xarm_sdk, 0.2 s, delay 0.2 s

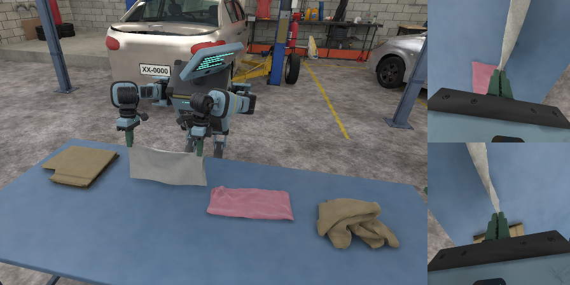R 688 -163 1009, 17 0 -99, 99 -1 17, 2. L 689 144 1009, 16 0 -99, -99 1 -16, 2. Base. Camera 1553 362 1588, -85 -16 -51, -20 98 2
right.set_servo_cartesian([688.5, -162.9, 1009.4, 170.3, 0.0, 89.3])
right.set_gripper_position(18)
left.set_servo_cartesian([688.7, 144.2, 1008.5, -170.6, -0.1, -90.4])
left.set_gripper_position(18)
base.move(0.0, 0.0, 0.0)

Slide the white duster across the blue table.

right.set_servo_cartesian([688.6, -162.8, 1009.1, 170.3, 0.0, 89.4])
right.set_gripper_position(0)
left.set_gripper_position(0)
base.move(0.0, 0.1, 0.0)
